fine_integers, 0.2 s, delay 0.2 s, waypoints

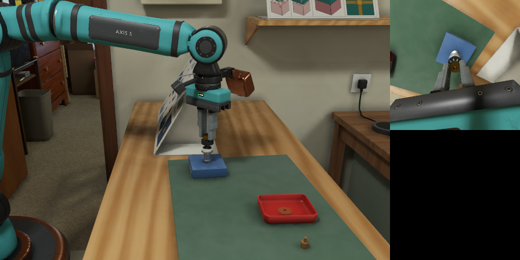R 785 5 115, 0 0 -100, -82 57 0, 21. Base. Camera 902 -863 450, -16 92 -35, 99 17 0
78458,523,11453,14556,-27837,71,2074,0,0,0

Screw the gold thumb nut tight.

78468,534,11509,6174,-30779,54,1602,-70,2,-1
